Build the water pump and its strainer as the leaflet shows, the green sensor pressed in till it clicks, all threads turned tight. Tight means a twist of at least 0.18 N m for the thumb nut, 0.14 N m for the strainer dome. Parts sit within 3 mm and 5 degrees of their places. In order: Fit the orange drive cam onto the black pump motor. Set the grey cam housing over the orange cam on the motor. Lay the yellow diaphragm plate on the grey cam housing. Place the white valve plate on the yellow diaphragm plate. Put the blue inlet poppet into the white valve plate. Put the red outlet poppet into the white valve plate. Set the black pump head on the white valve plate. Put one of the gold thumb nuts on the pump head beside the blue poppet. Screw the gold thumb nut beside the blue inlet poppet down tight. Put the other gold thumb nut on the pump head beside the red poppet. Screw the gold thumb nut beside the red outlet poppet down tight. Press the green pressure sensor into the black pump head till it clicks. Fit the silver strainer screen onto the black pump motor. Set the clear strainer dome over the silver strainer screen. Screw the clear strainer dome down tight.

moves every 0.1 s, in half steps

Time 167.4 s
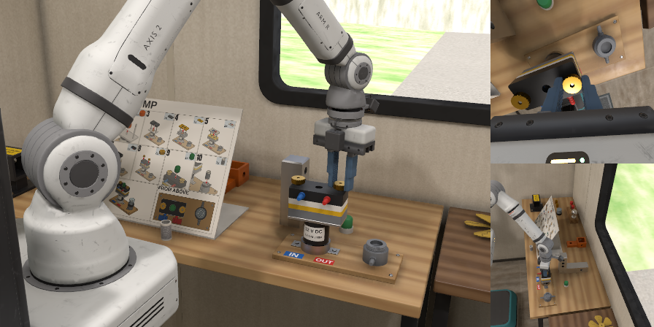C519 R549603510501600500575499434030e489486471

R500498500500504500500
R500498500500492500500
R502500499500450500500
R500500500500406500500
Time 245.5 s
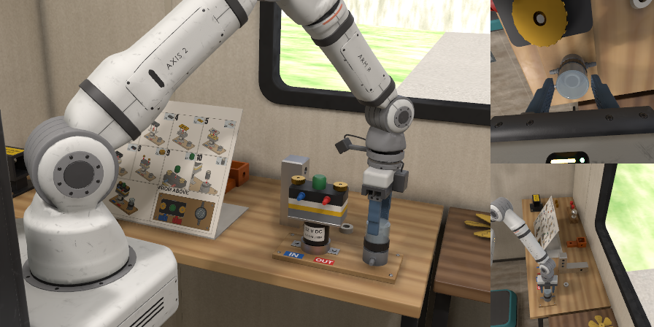C519 R568622502500600500539500592054e507500471

R500500500500382500500
R499500498501382502500
R499500498501380502500
R500500500502382499500
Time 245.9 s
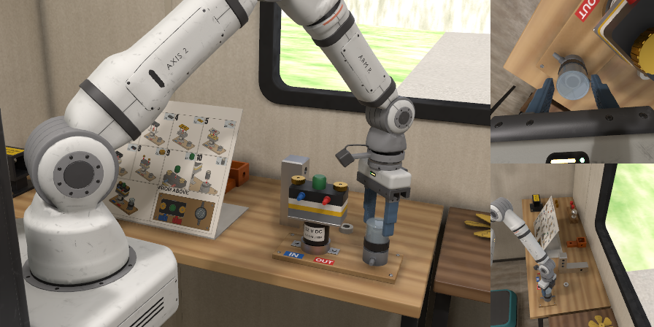C519 R568622502500600500453500588054e507500471

R500500500502382499500
R498498501500382500500
R500500500500382500500
R500500500500382500500
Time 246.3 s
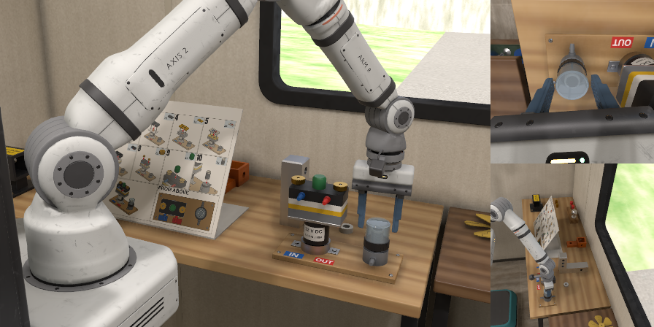C519 R568622502500600500402500519054e507500471

R500500500500382500500
R500498500500382500500
R500500500500382500500
R500500500500382500500
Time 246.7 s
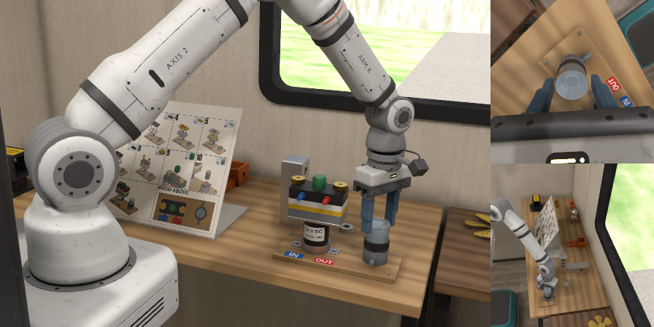C519 R568622502500600500424500435054e507500471

R500500500502382499500
R500498500502382499500
R499498498500382500500
R499500498500390500481
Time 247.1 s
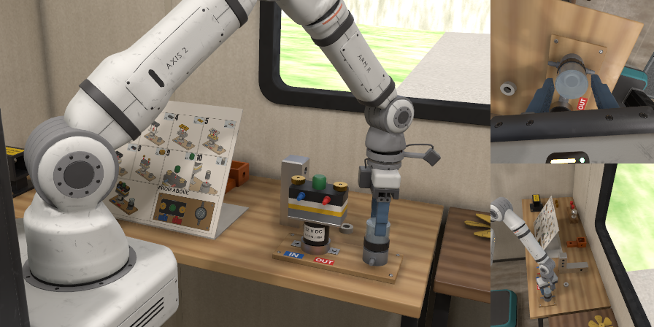C519 R568622502500600500502500400054e506500471

R500500500500430500500
hold
hold
hold
hold
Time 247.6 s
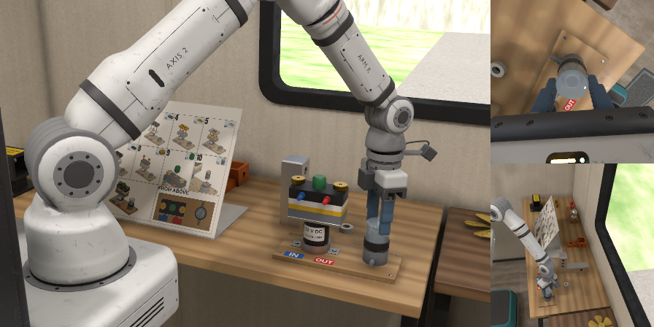C519 R568622502500600500522500402046e506500471

R499500498500500500500
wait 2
R500500500500550500500
R500500500500598500500
R499500498500616500500
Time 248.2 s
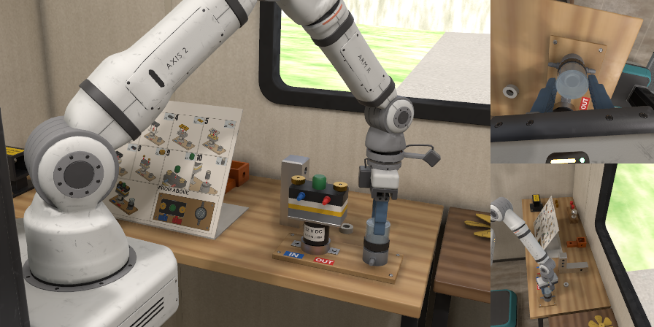C519 R568622502500600500475500403046e506500471

R499500498500618500500
R499500498500618500500
R499500498500618500500
R499500498500618500500
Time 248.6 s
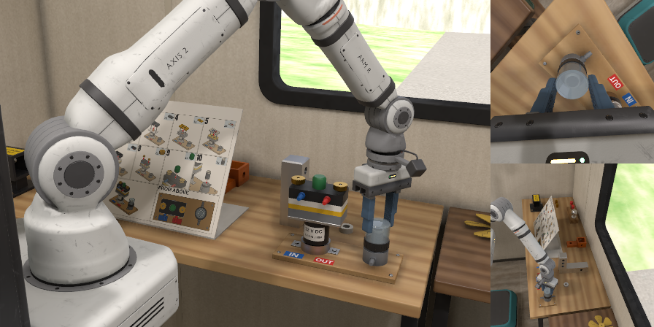C519 R568622502500600500409500459046e506500471

R499500498500618500500
R499500498498618501500
R499500498498618501500
R499500498500618500500
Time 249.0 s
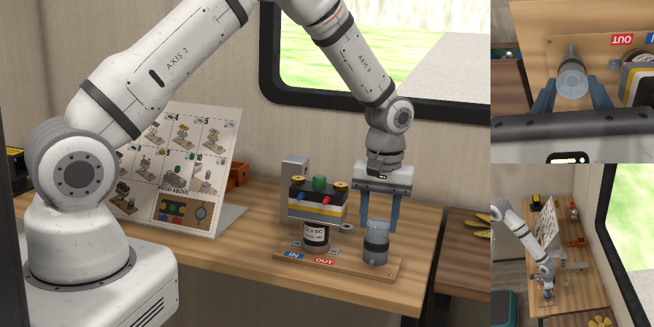C519 R568622502500600500411500545046e507500471

R499500498500618500500
R499500498498618501500
R499500498498618501500
R499500498500618500500
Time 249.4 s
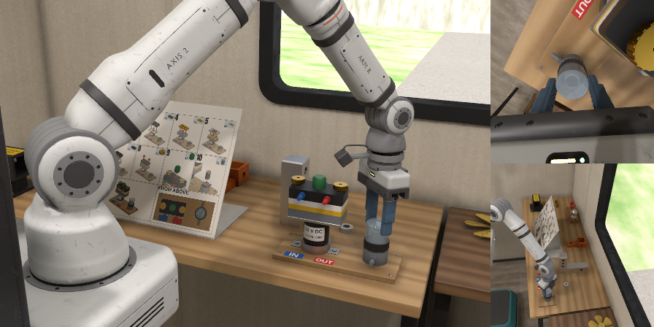C519 R568622502500600500478500598046e507500471

R499500498500620500500
R499500498498620501500
R499500498498618501500
R499500498500618500500
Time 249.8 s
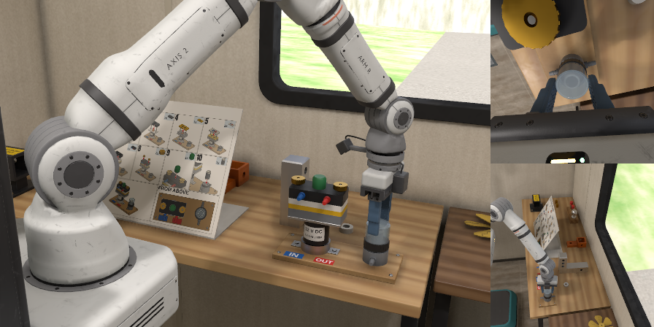C519 R568622502501600500563500578046e507500471

R499500498498618501500
R499500498498618501500
R499500498500618500500
R499500498500618500500
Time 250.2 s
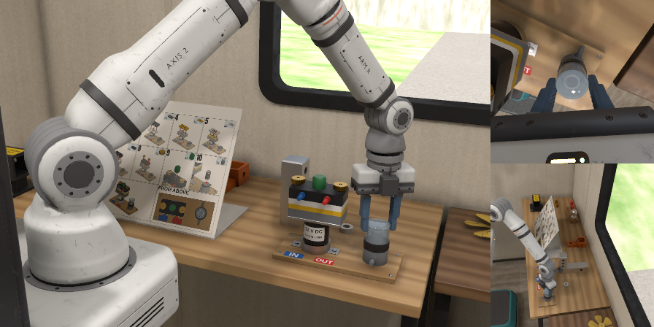C519 R568622502501600500600499500046e507500471

R500500500499618503500
R500500500500618500500
R500500500500610500510
R500500500501568502509
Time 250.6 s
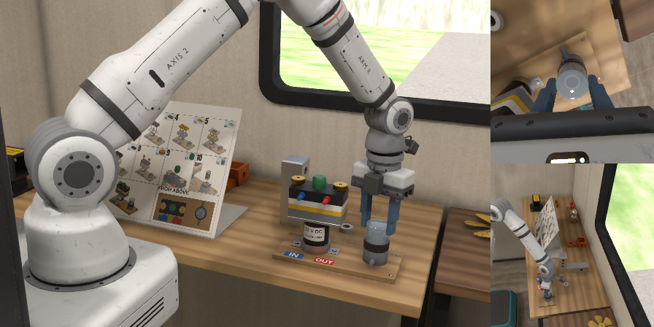C519 R568622502500600500568500427046e507500471

R500500500500524500500
hold
R500500500500492500500
R499500498501452502500
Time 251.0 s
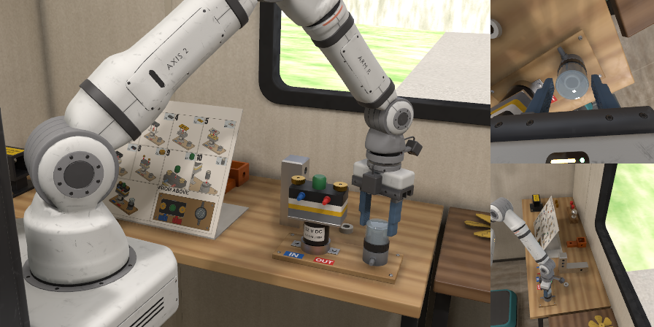C519 R568622502500600500570500429055e507500471

R499500498501408502500
R500500500500390500500
R500498500500386500500
R500498500500386500500
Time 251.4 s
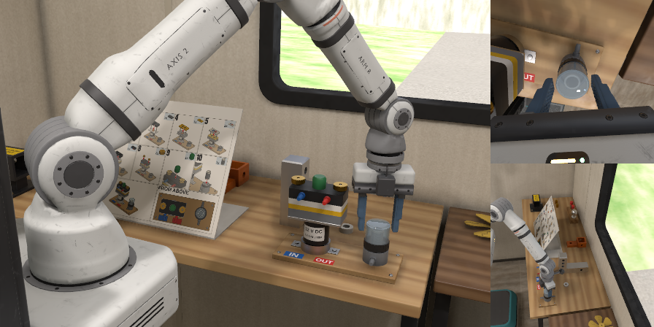C519 R568622502500600500600500503055e507500471

R500500500500386500500
R500500500500384500500
R500500500501384502500
R500500500501386502500
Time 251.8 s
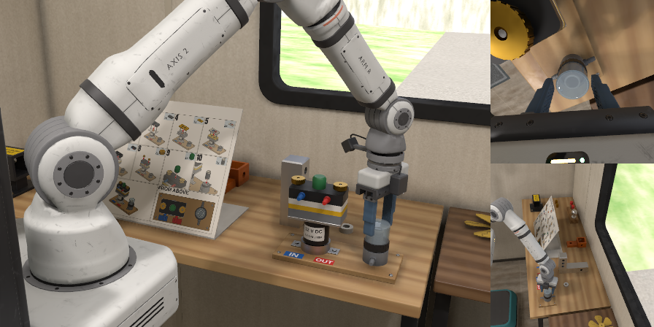C519 R568622502500600500562500578055e507500471

R500500500500386500500
R500500500502386499500
R500498500500386500500
R499498498500386500500
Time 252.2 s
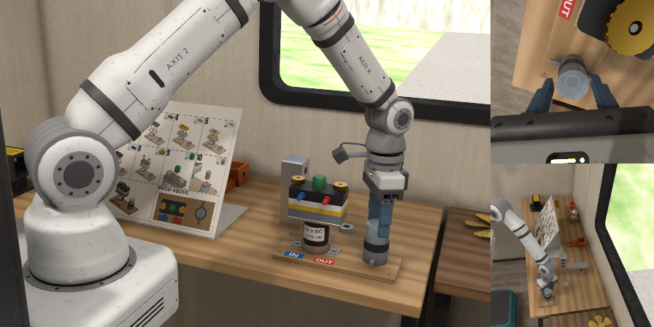C519 R568622502500600500492500600055e507500471

R498500501500386500500
R500500500500386500500
R500500500500384500500
R500500500500384500500
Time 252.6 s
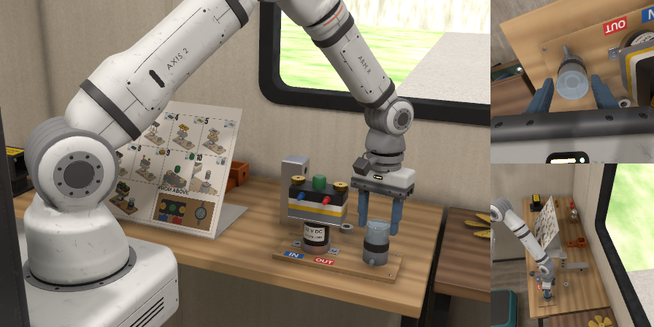C519 R568622502500600500413500549055e507500471

R500500500500394500480
R500500500500434500500
R499500498500476500500
hold
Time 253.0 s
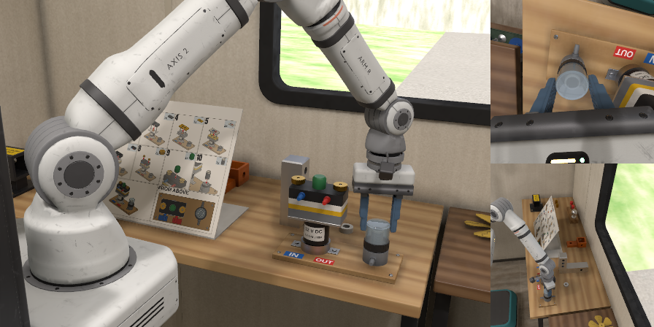C519 R568622502500600500401500511046e507500471

hold
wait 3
R500498500500546500500
R500500500500592500500
R500500500500608500500
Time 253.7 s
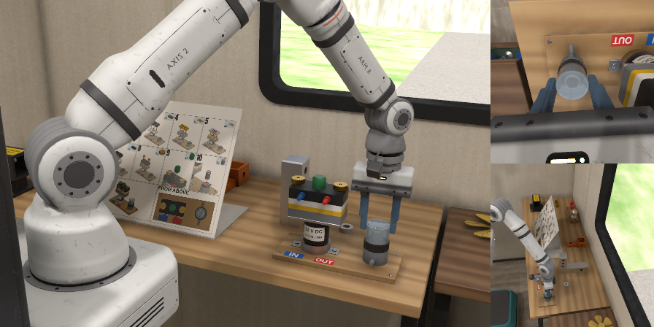C519 R568623502500600500410500543046e507500471

R500500500500608500500
R499500498500608500500
R499500498500608500500
R499500498498608501500
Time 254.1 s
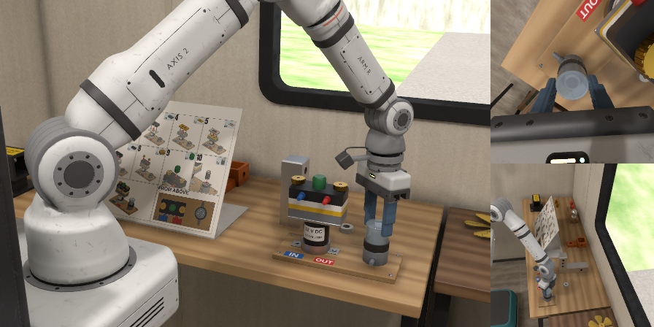C519 R568623502500600500470500595046e507500471

R499500498498608501500
R499500498500608500500
R499500498500602500500
R499500498498576501500
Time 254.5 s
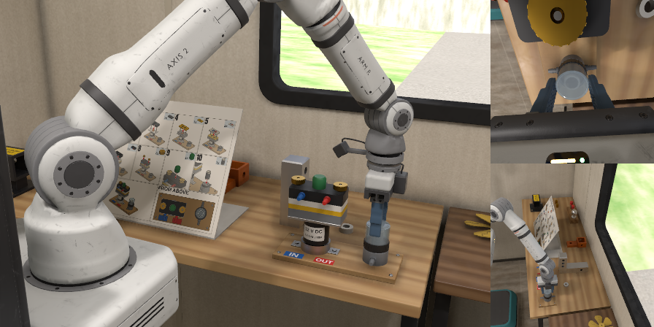C519 R568623502501600500547500588046e507500471

R499498498498548501500
R499498498500536500500
R499498498500534500500
R499498498498532501500
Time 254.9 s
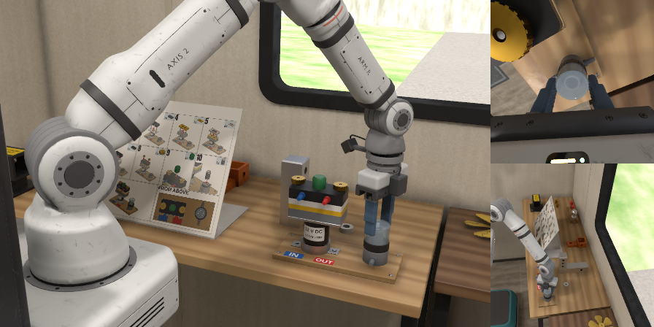C519 R568623502501600500573499569046e507500471

R499498498498532501500
R499498498500532500500
R499498498500532500500
R499498498498532501500
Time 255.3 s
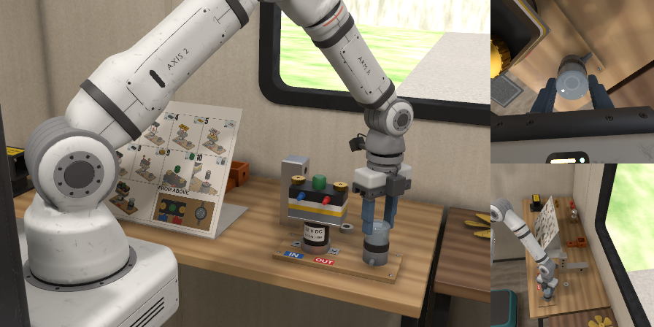C519 R568623502501600500587499549046e507500471

R499498498498532501500
R499498498500524500500
R499498498500516500500
R500500500500496500500
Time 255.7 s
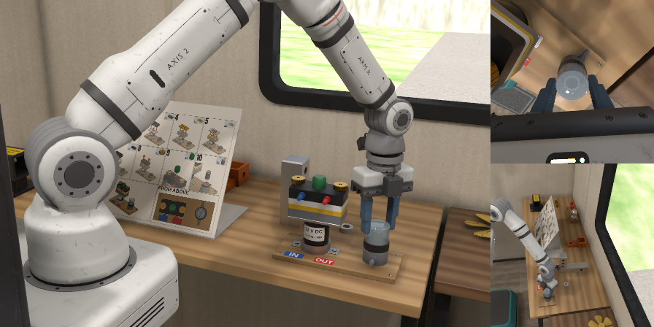C519 R568623502501600500594499533046e507500471

hold
hold
hold
hold
R500500500500516500500
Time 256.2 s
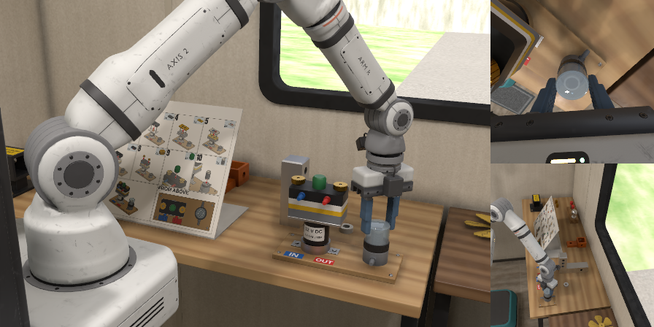C519 R568623502501600500593499536046e507500471

R500500500500534500500
R500500500500528500500
hold
hold
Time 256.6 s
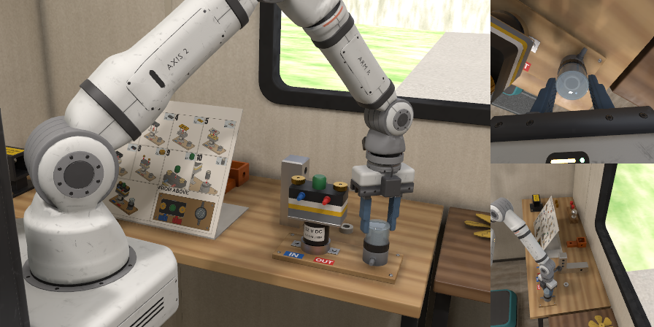C519 R568623502501600500597499523046e507500472

R499498498500504500511
hold
hold
R500500500500504500500
R500498500
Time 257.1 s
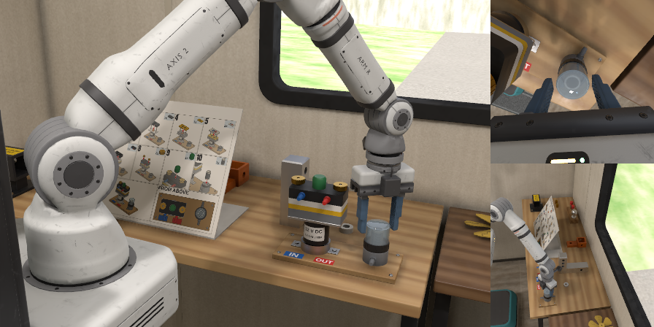C519 R568623502501600500598499521057e507500471

R500484500
R500466500
R497448499
R491438496
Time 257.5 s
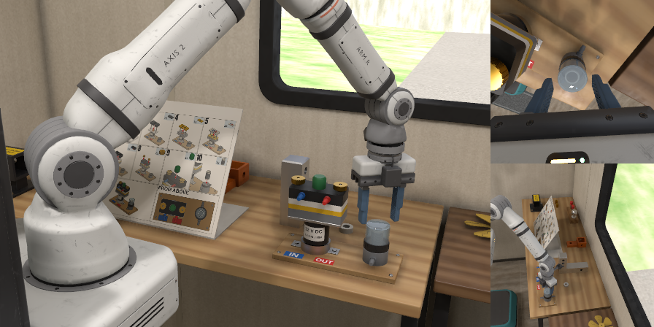C519 R568616502501600500598499521057e504497470

R470428485
R450424476
R439426469
R439436469
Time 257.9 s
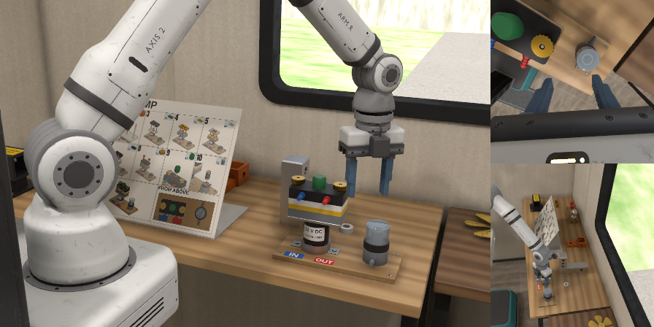C519 R558600497501600500598499521057e492485464

R446448472
R450458476
R460468480
R470476485
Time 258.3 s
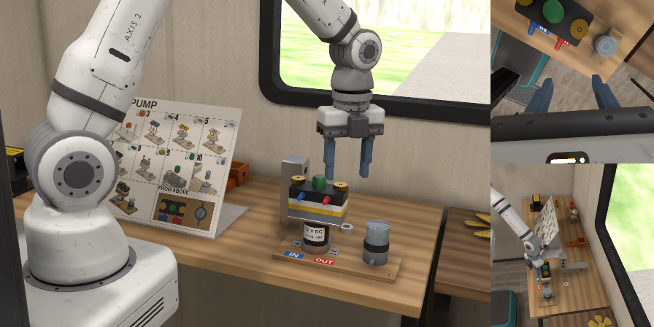C519 R548591492501600500598499521057e480477458

R483488492
hold
hold
hold
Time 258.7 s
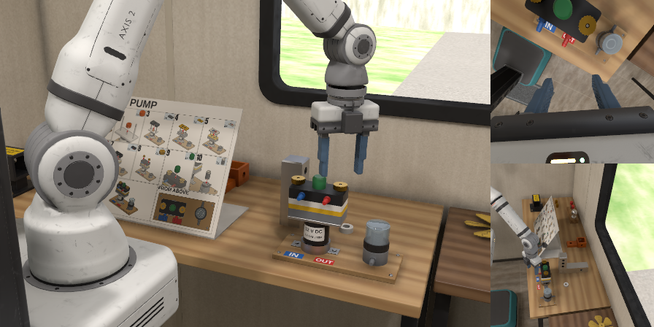C519 R546589491501600500598499521057e478476457

hold
hold
hold
hold
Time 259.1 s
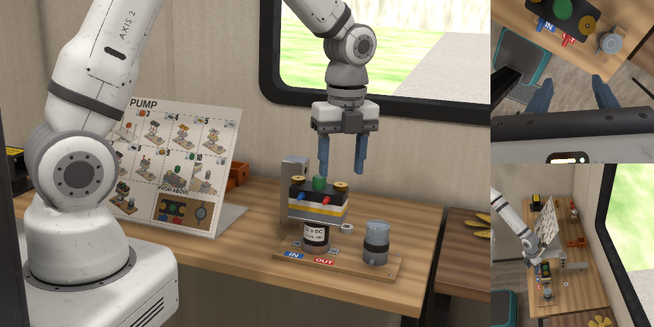C519 R546589491501600500598499521057e478476457

hold
hold
hold
hold
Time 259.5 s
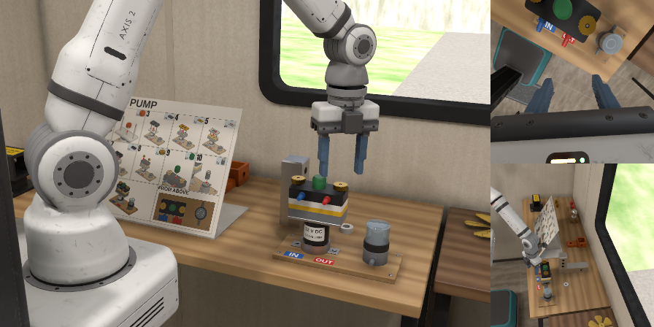C519 R546589491501600500598499521057e478476457

done
